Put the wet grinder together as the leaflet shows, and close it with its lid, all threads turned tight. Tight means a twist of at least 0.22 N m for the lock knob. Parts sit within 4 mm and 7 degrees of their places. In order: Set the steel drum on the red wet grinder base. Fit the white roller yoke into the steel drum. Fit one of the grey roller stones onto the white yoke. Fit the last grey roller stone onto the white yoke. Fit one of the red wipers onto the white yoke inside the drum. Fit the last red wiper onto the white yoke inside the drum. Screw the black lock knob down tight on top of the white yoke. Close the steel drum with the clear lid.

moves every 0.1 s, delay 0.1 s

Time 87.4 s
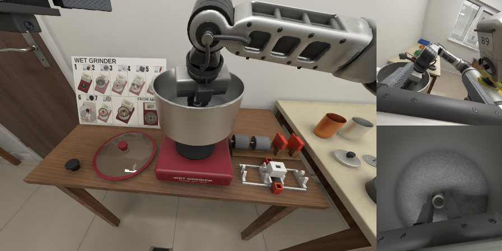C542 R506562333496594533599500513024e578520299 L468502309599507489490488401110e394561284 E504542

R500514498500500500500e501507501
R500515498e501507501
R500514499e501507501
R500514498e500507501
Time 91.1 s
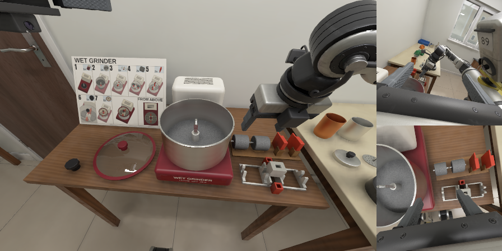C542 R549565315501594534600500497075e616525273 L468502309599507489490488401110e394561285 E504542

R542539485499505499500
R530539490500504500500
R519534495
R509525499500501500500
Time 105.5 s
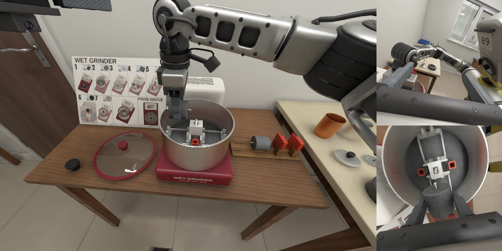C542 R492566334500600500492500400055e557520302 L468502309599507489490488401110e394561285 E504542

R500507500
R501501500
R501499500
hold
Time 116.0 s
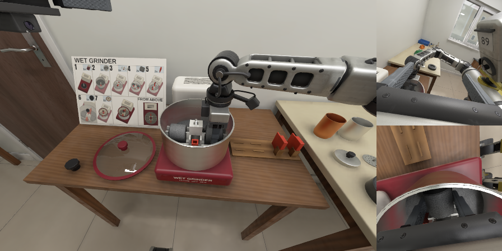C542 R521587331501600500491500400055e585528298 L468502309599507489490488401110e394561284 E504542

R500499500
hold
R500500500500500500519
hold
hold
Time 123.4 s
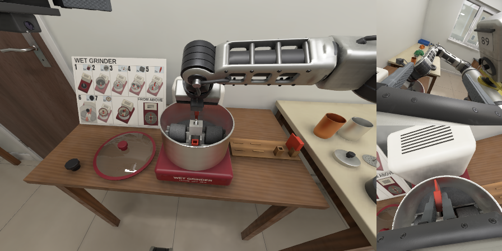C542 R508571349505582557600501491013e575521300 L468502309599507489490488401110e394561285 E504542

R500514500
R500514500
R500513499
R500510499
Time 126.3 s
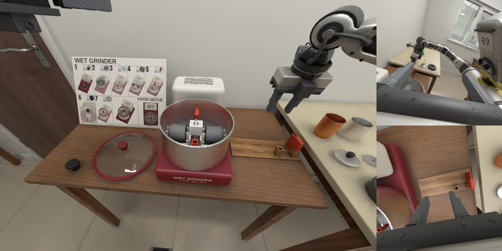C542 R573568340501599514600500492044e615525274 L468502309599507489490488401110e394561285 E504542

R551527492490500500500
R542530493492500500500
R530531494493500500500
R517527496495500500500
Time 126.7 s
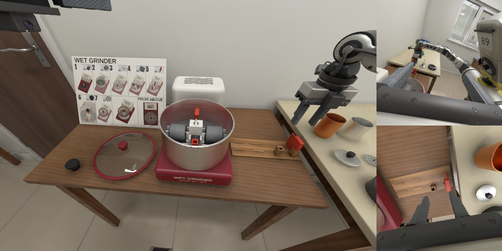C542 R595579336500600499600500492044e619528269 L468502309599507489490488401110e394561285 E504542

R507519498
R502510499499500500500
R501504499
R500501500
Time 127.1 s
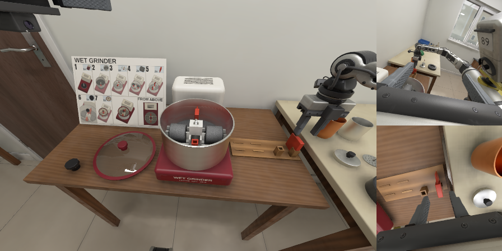C542 R599587335499600494600500492044e620532269 L468502309599507489490488401110e394561285 E504542

hold
hold
R499508500
R499517499501500499500
R499525499
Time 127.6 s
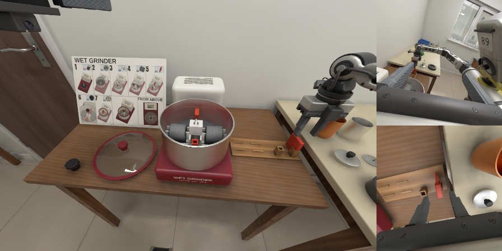C542 R599589335499600494600500492044e620532269 L468502309599507489490488401110e394561285 E504542

R499527499
R499521499
R500513499501500500460
R500507499500500500460
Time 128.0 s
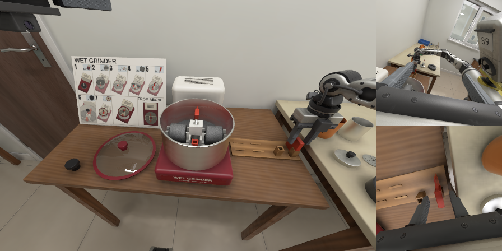C542 R599599334500600494600499492044e620535269 L468502309599507489490488401110e394561285 E504542

R500503500500500500467
hold
hold
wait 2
R500493501 L495506501497500502460
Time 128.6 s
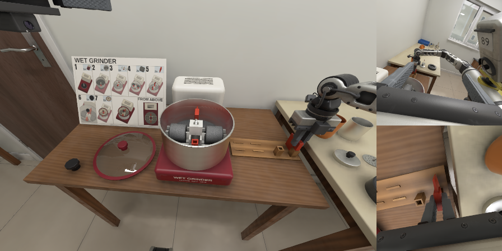C542 R599601334500600495600499492013e620536269 L468502309599507489490488401110e394561285 E504542

R500484501 L489515502493499506500
R500474502 L479528503485497512500
R498468502500499500500 L470540504477496517500
R490460503500491500500 L464548505471492522500
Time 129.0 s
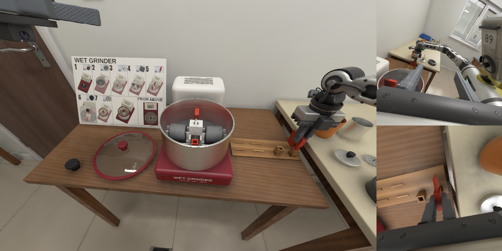C542 R599595334500600495600499492013e620534268 L463508310598515490493477403070e390560280 E504542

R480454503500480500500e494480507 L462551506467489526500
R466453503500468500500e490480512 L462550505466485528500
R456457502501459500500e487484516 L463550505466482528500
R450463501501454501500e484484518 L464548505468478528500
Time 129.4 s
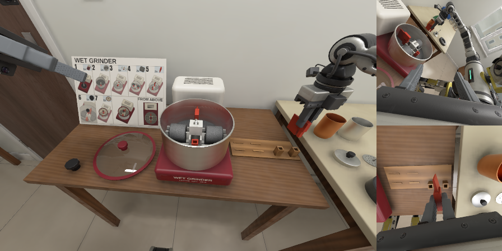C542 R591577336501600496598499519013e617527271 L448529312590544491522438425070e380553267 E504542

R450468499500452501500 L464547505470475528500
R450473497500451501500 L464545505473472528500
R451475496501451501500 L464545505475469528500
R451478494501451501500 L464545505478467528500
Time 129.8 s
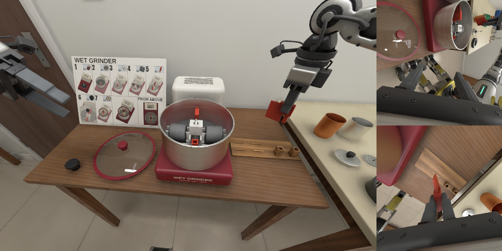C542 R572564335503600498570500572013e610521279 L434547314572569492564431466070e375544258 E504542

R451480493500451501500 L464546505481465527500
R450483492499451501500e476483515 L463547506485463526500
R450484491499451501500e474481514 L463548506488462526500
R449486489500451502500e472487515 L464549505492463524500
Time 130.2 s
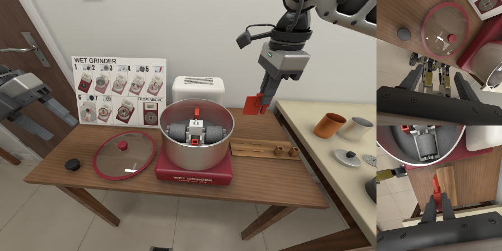C542 R549554332502600500496500600013e600516286 L417569316538592496588465531070e373541253 E504542

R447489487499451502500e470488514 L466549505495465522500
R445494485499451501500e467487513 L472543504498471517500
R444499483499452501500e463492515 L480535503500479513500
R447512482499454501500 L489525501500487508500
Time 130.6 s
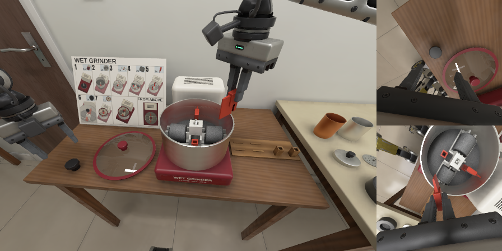C542 R526549327500600500431500572013e587510292 L403589318509600499568495573070e373540251 E504542

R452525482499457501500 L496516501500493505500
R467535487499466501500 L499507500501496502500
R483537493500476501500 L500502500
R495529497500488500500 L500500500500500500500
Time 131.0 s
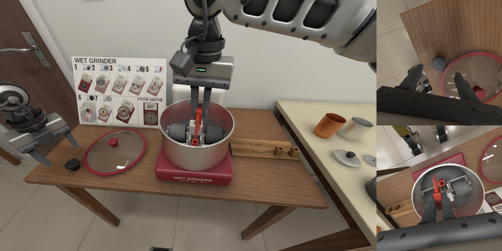C542 R507558320500600498402500519013e575514299 L400597318500600500557500582070e373542251 E504542

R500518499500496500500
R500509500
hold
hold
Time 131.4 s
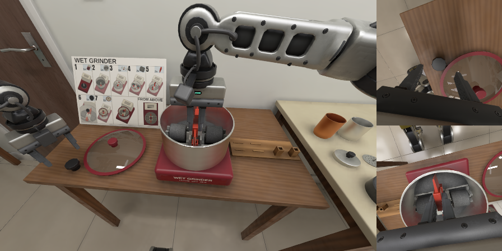C542 R505567319500600498400500508013e574519300 L400597318500600500557500582070e373542251 E504542

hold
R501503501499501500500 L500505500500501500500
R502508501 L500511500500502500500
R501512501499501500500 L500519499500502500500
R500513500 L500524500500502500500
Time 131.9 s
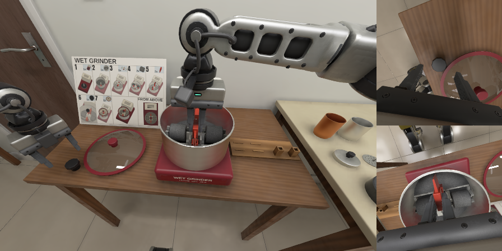C542 R506569319500600498400500509013e575520300 L400599318500600500558500581070e373542252 E504542

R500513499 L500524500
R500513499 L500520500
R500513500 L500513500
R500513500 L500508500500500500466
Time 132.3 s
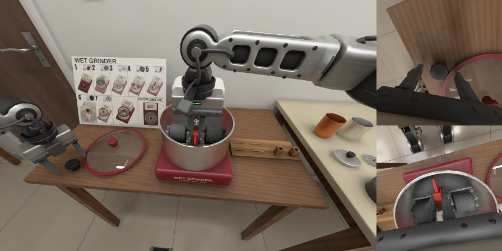C542 R506574319500600497400500509013e575523301 L400609318500600500560500580070e373544252 E504542

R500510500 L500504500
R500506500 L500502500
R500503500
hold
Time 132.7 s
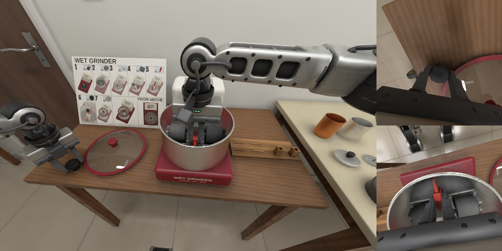C542 R505578319500600497400500509013e575525301 L400611318500600500560500580041e373545252 E504542

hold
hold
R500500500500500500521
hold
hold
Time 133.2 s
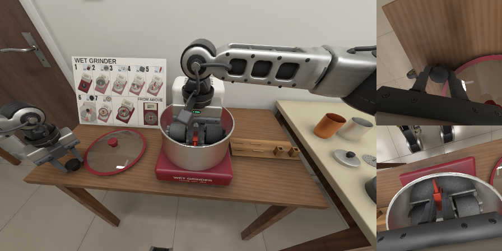C542 R505579319500600497400500509017e575525301 L400611318500600500560500580041e373545252 E504542

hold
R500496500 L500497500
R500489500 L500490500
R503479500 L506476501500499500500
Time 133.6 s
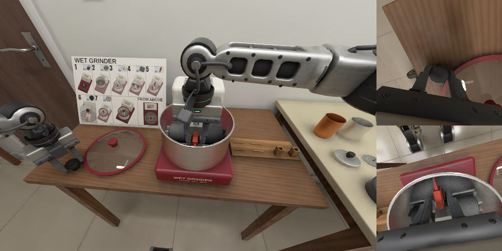C542 R506578319500600497400500509034e575525301 L400610318500600500560500580041e373545252 E504542

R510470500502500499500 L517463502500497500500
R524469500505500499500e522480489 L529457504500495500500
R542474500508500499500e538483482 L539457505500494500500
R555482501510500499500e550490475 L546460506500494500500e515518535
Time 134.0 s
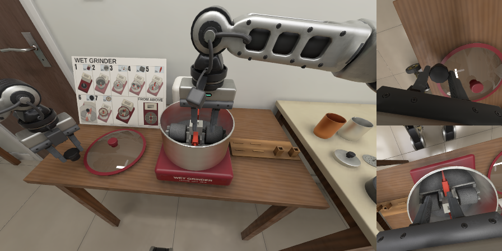C542 R513566319501600502400500509034e579519299 L409595320500600500555500583041e374546255 E504542

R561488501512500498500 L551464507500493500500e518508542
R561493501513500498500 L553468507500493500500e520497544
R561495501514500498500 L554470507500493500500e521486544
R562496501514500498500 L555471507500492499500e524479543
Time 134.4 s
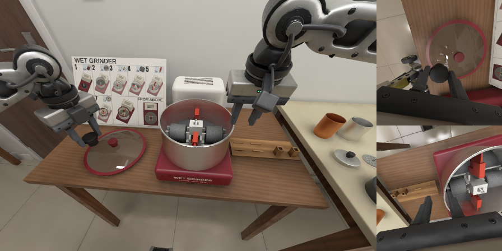C542 R538561319502598520400500509034e601517286 L430580322500600500547500588041e381550272 E504542

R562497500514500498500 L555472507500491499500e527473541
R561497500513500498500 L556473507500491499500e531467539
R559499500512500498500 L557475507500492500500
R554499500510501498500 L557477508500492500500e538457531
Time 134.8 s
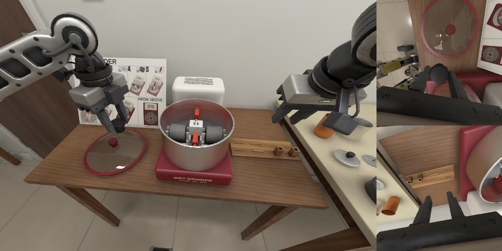C542 R564560320504592540400501509034e621522265 L454568325500600500536500593041e393539289 E504542

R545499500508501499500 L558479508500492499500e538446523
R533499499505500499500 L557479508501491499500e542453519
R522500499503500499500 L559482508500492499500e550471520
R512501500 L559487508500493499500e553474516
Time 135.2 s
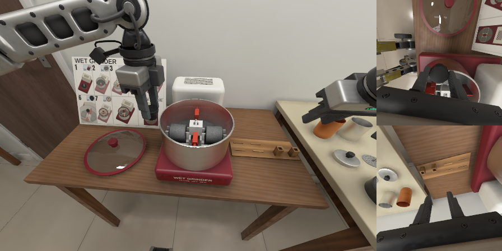C542 R581560319506587549400502509034e629528246 L478559329499600500524500597041e410520301 E504542

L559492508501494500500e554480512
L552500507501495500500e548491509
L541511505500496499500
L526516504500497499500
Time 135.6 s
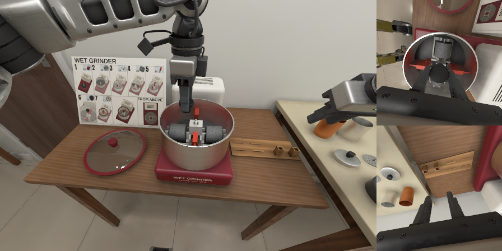C542 R583560319506587550400502510034e629529243 L501557332499600500516500599041e433512307 E504542

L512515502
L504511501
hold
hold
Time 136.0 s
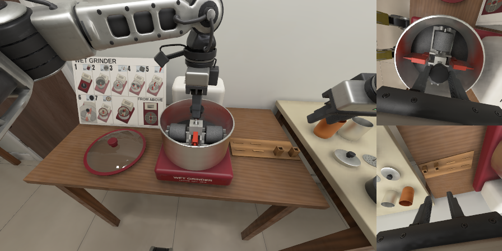C542 R583560319506587550400502510034e629529243 L507563332500600500514500599041e439515309 E504542

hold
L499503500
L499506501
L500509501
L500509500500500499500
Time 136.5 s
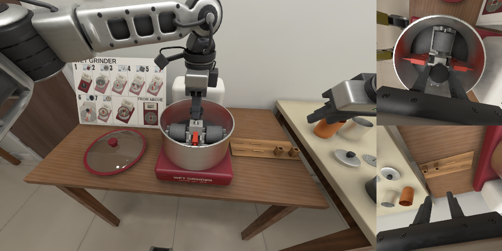C542 R583560319506587550400502510034e629529243 L506564333500600500514500599041e439516309 E504542

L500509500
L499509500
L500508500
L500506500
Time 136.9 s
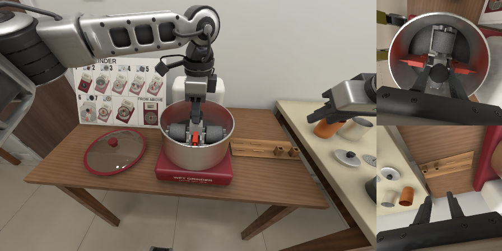C542 R583560319506587550400502510034e629529243 L506568333501600500514500599041e438518309 E504542

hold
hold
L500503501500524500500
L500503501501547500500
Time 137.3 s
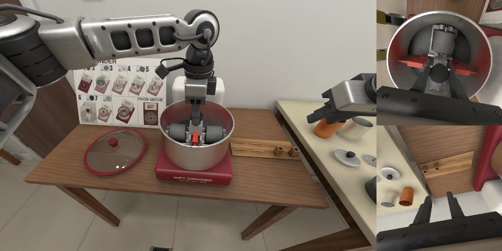C542 R583560319506587550400502510034e629529243 L506569333501600500514500599041e438518309 E504542

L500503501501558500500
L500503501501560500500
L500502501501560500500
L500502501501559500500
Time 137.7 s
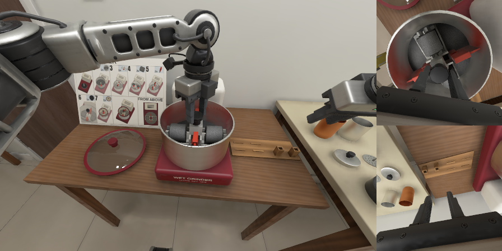C542 R583560319506587550400502510034e629529243 L506569333501600500571500571041e438520310 E504542

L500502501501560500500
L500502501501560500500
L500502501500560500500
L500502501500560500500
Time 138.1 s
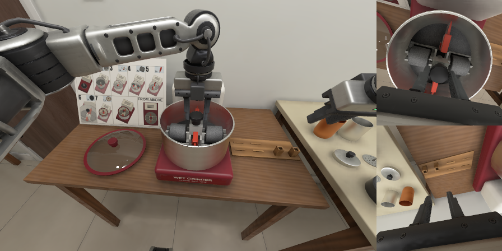C542 R583560319506587550400502510034e629529243 L506569333500600500598500482041e438522310 E504542

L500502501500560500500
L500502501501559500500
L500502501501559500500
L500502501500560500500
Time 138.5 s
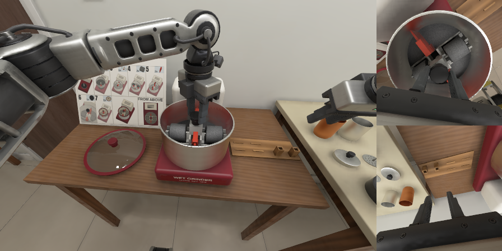C542 R583560319506587550400502510034e629529243 L506569333500600500550500414041e438524311 E504542

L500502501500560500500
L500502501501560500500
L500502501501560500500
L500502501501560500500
